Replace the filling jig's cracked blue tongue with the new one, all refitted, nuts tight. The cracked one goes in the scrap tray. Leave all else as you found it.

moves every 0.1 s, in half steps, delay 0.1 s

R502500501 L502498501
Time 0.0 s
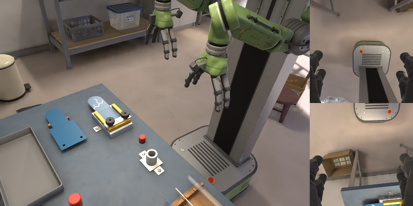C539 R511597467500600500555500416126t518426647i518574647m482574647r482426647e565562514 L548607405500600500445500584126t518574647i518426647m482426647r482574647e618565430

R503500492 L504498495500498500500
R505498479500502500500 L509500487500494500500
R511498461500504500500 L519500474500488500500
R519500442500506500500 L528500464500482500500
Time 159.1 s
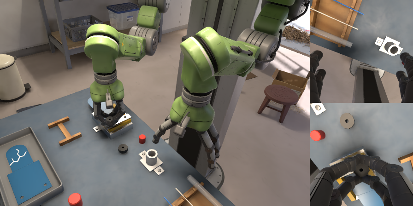C539 R472622385500600500405500470000t519496646i518504645m482504645r482497645e495585453 L525607348500600500412500548126t518574647i518426647m482426647r482574647e575565403

R502498501500382500500t499488501i500513502m500512502r500486502
R502498501500378500500i500510501m500510501r500489501e503474510
R500500503500378500500t500498500i500503500m500504500r500497500
R500500503500378500500t500501500m500501500r500501500
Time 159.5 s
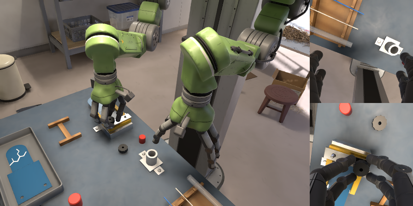C539 R472621385500600500460500408018t518483647i518517647m482517647r482482647e495581454 L525607347500600500412500548126t518574647i518426647m482426647r482574647e575565403

R500500503500378500500i500498500m500498500
R500496500500378500500
R500498500500378500500
R500500503500378500500
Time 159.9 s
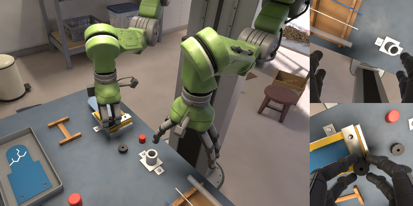C539 R472621385500600500546500411015t518484647i518516647m482516647r482484647e495577455 L525607347500600500412500548126t518574647i518426647m482426647r482574647e575565403

R500498503500378500500
R500498503500378500500
R502498501500378500500
R502500501500378500500
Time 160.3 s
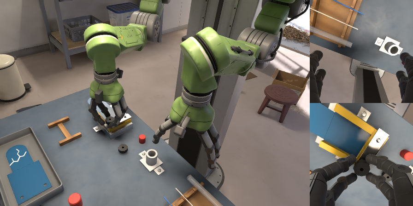C539 R472621385500600500600500490015t518484647i518515647m482515647r482484647e496572456 L525607348500600500412500548126t518574647i518426647m482426647r482574647e575565403

R502500501500378500500
R500498503500378500500e500498503
R500498503500378500500
R502498501500378500500e500504500
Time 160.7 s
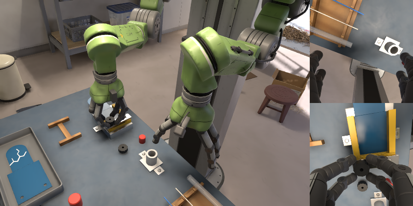C539 R472621385500600500570500571015t518484647i518515647m482515647r482484647e496570457 L525607347500600500412500548126t518574647i518426647m482426647r482574647e575565403

R502498501500378500500
R502500501500378500500e500502500
R502498501500378500500
R500498503500378500500
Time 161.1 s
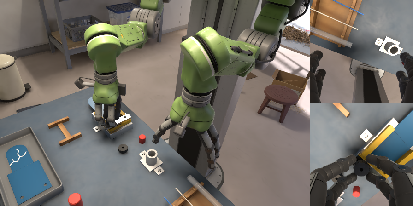C539 R472621385500600500500500600015t518484647i518515647m482515647r482484647e496570457 L525607347500600500412500548126t518574647i518426647m482426647r482574647e575565403

R500498503500378500500
R500500503500378500500
R500500500500378500500
R500498500500378500500
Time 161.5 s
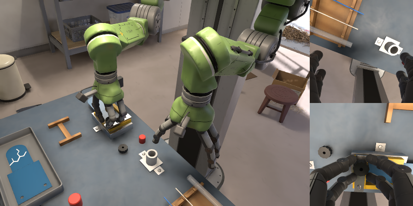C539 R472621385500600500416500554015t518484647i518515647m482515647r482484647e496566458 L525607348500600500412500548126t518574647i518426647m482426647r482574647e575565403

R502498501500378500500
R500498503500386500500
R500500503500428500500
R502500501500472500500
